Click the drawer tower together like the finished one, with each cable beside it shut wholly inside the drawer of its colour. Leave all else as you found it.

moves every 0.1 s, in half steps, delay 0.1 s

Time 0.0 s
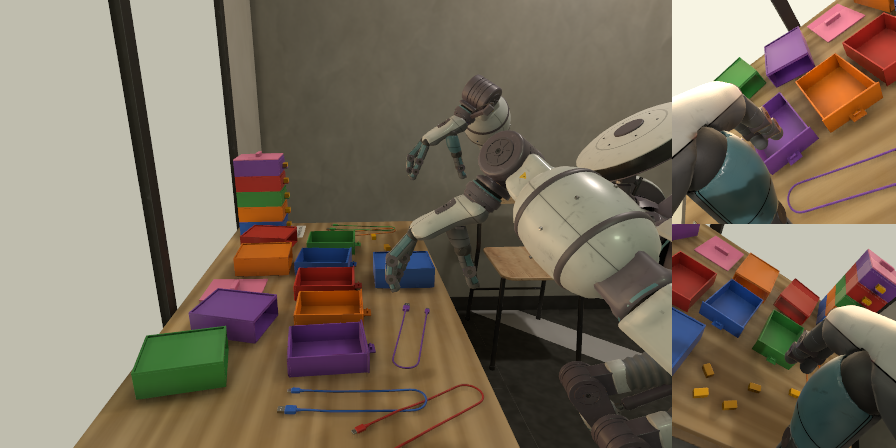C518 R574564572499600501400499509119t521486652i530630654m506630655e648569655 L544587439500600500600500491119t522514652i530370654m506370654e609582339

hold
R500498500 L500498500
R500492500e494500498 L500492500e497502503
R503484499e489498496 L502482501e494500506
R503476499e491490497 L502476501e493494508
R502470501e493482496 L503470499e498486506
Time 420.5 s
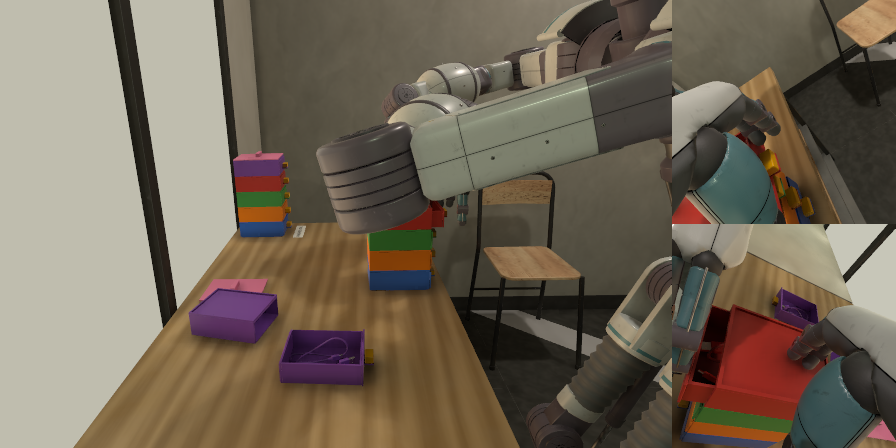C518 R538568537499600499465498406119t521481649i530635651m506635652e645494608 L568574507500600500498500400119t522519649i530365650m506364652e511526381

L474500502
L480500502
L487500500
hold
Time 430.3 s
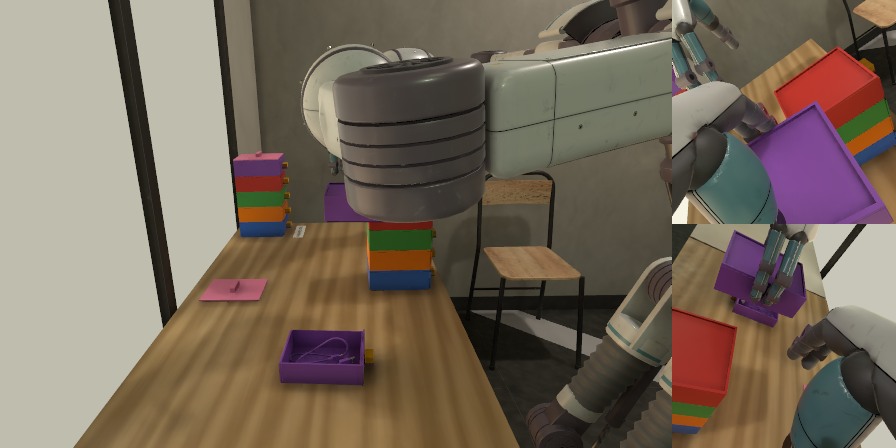C518 R508550544500600500465500406119t521481649i530635651m506635652e618495608 L515555480499600500496500400119t521514651i530370653m506376655e515509341

L538478506
L514492503
hold
hold
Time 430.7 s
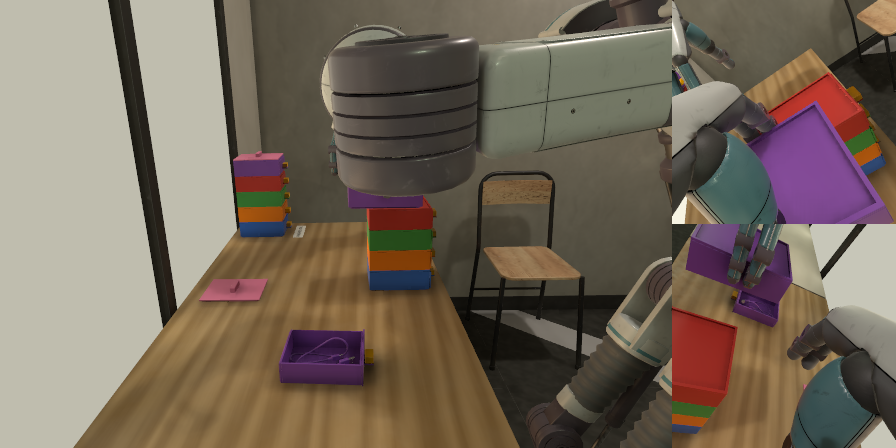C518 R508550544500600500465500406119t521481649i530635651m506635652e618495608 L525550481500600500498500400119t521514651i530370653m506376655e514505342

hold
hold
L509502524
L518504548497500501500
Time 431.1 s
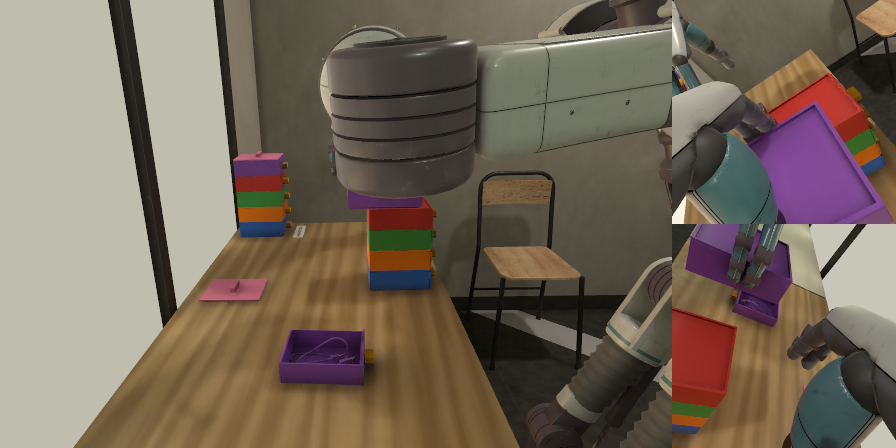C518 R508550544500600500465500406119t521481649i530635651m506635652e618495608 L525550481500600500498500400119t521514651i530370653m506376655e514506342

L525506570495500503500
L526508580496500505500
L529510583496500505500e481490595
L532508582497500503500e485488596
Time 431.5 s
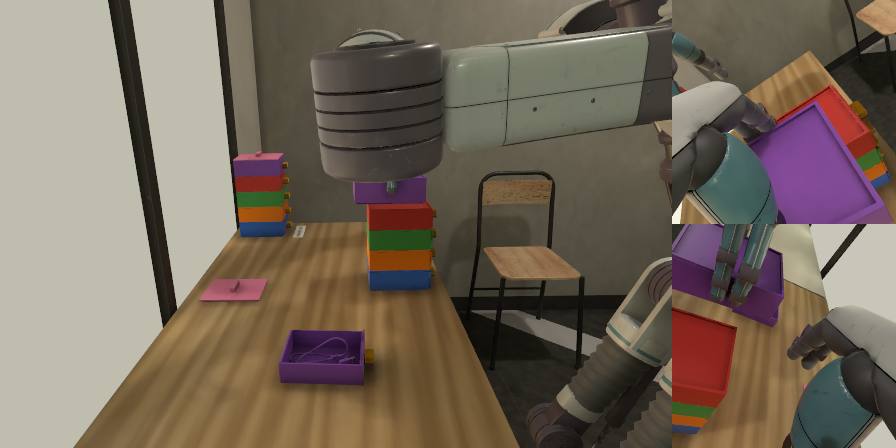C518 R508550544500600500465500406119t521481649i530635651m506635652e618495608 L529551494499600497498497400119t521514651i530370653m506376655e509505357

L530506582497500503500
L529510577499500504500
L524510567499500504500
L518514552499500504500
